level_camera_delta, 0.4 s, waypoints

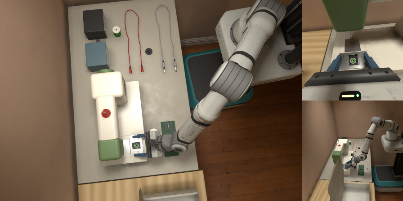R -63 1122 -7, -81 57 -8, -10 -1 100, 70. Camera 1968, 0 98 18, 100 0 0

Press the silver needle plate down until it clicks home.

R502523502501500495500
